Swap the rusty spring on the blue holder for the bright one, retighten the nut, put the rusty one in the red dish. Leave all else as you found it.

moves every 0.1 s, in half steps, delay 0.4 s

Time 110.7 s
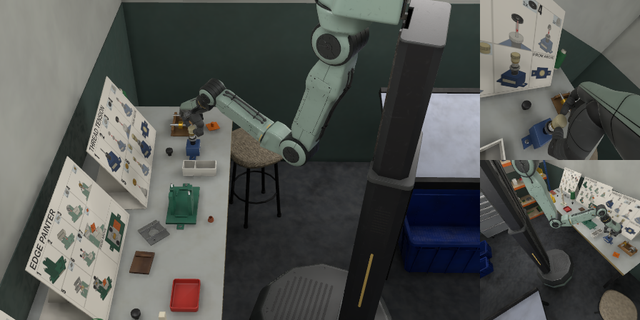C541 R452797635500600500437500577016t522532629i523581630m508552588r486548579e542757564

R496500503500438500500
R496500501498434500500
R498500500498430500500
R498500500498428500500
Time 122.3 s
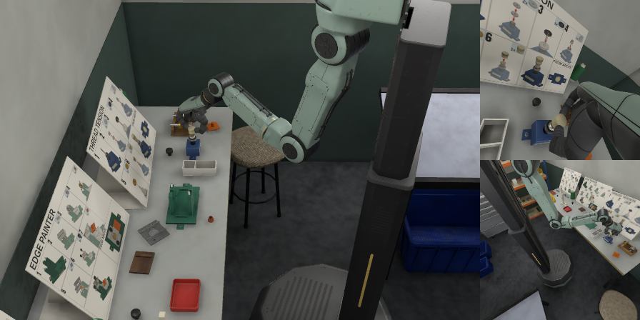C541 R452798635500600499419501558011t522535629i524576631m508554576r486551568e543757567

R499500496500562500500
R499500496502566498500
R499500496502570498500
R497500496500574498500
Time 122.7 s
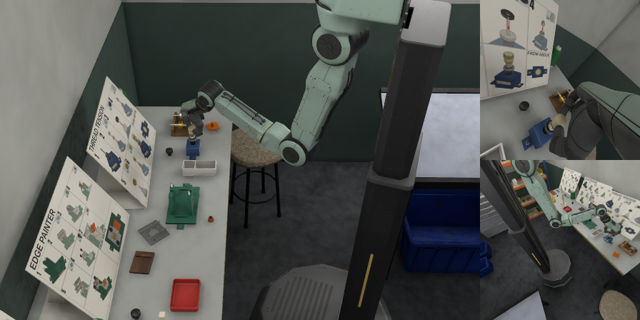C541 R453798634500600499453500588011t522535629i524576631m508554576r486551568e542757564

R497500496500578498500
R497498496500580498500
R497498496500582498500
R498500498500582498500
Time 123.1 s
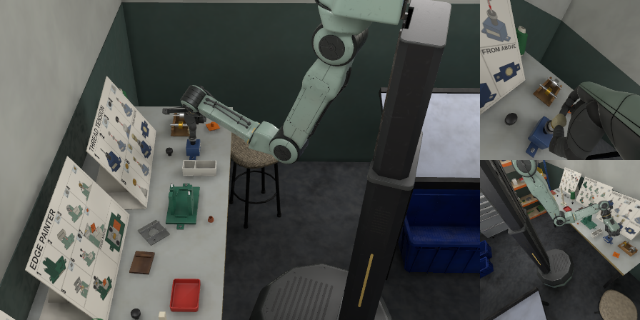C541 R453798634499600500503500600011t522535629i524576631m508554576r486551568e534756565

R498498498500574498500t501503499i500495498
R498498498498544498500t500501500i500499500
R500500500498506498500t500499500i500501500
R500500502500462500500
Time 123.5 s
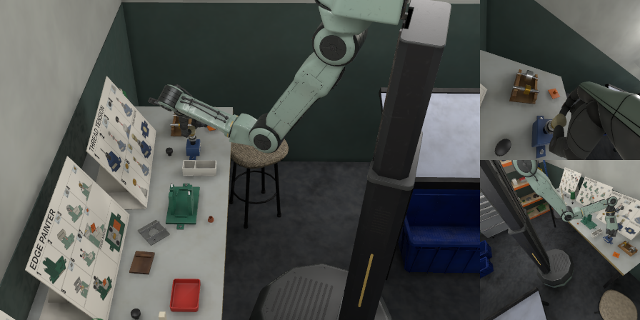C541 R453798633499600500561500580011t522535629i524576631m508554576r486551568e519749570

R500500502500432500500t500499500i500501500
R502500502500420500500t500499500
R503500504500418500500t500496500i500503499
R501502504500420500500
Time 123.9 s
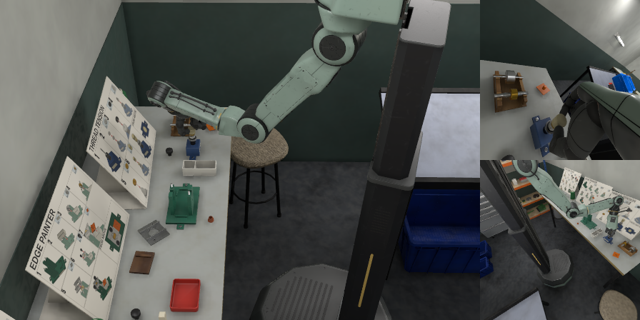C541 R452798633500600500576500566012t522534629i524577631m508554576r486551568e510743575

R500502502500420502500t500498500m500500501r500500501
R500500502500424502500t500501500i499502500m500499506r500498505
R500498502502430502500i499501500m500498509r500499506
R498500502500434502500m500498509r500499506
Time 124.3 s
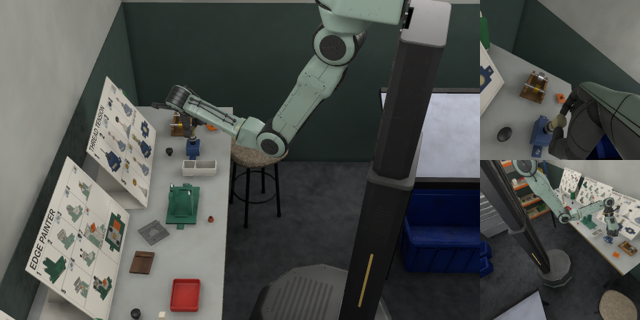C541 R453798634501600499525501597016t522532629i524579631m508554576r486551568e524752568

R498502502500438502500m500500507r500499506
R498500502501440504500r500499505
R498500500498440502500m500500503r500499504
R498500500498440502500
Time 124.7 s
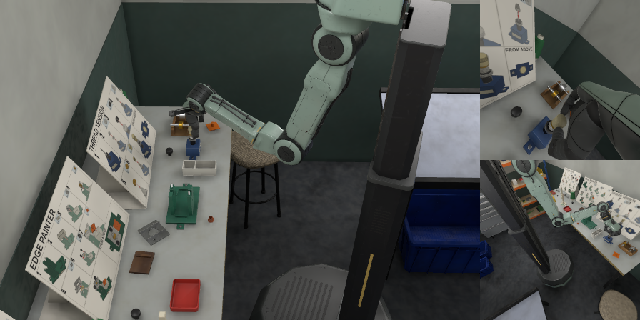C541 R453798634501600500469501595016t522531629i523581630m508552583r486550573e538756564

R498500502500440502500
R498500502500440502500r500500501
R498500500498440500500
R498500500498440500500
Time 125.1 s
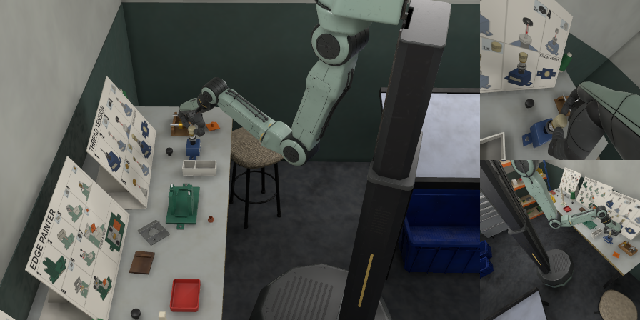C541 R452798634501600500429501570016t522532629i523581630m508552589r486549579e543757565

R496500501498438500500
R496500501498432500500
R498500500498428500500
R498500500498424500500
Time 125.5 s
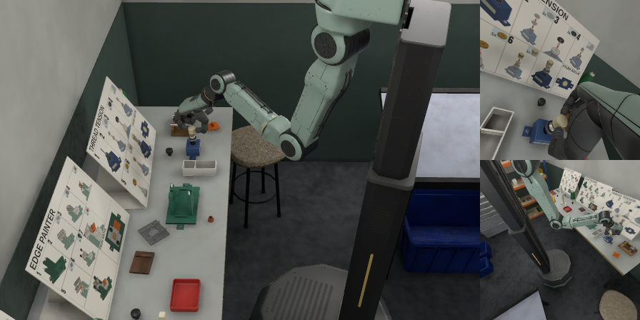C541 R452798635501600500405500531016t522532629i523581630m508552589r486549580e542757569

R498498498498420500500
R498498498498418498500
R498500498498416498500
R497498496498414498500
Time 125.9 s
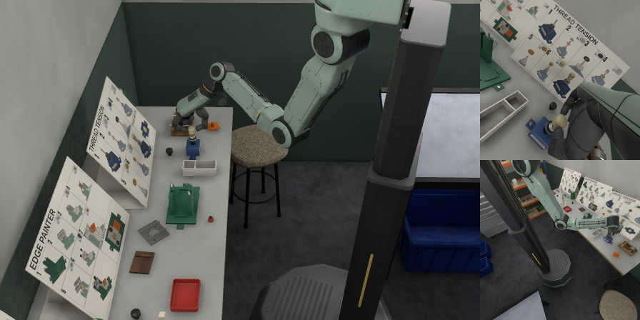C541 R451798635500600501402500478016t522532629i523581630m508552589r486549580e536753580

R497498496500414498500
R499498496500416498500
R499498494500416498500
R499498496500418498500
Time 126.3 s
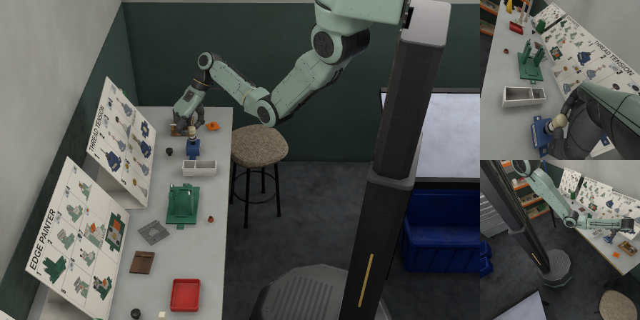C541 R451798634499600500435500424016t522532629i523581630m508552589r486549580e524743594

R501498496499420496500t500501500i500499500
R501496496499446496500t500504500i500496500
R500496498502478498500t500505500i500495500
Ri500495500
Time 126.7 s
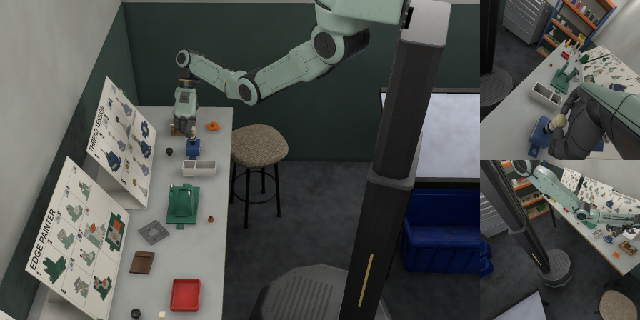C541 R450798634499600500495500400016t522532629i523581630m508552589r486549580e509729604

Rt500498499i500495500
R502500498500502498500t500499499i500499500
Rt501502498i501498498m500500498r500500498
Rt501506498i501497498m500500496r500500496
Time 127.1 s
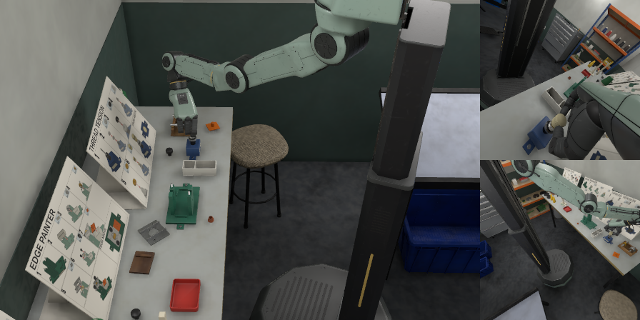C541 R450798633500600500528500404011t522534629i523578630m508552589r486549580e499719606

Ri501496498
R502498500500502500500t501506498i501495498m500500496r500500496
R500498500500530500500m500500496r500500497
R500498502500562500500m500500496r500500497
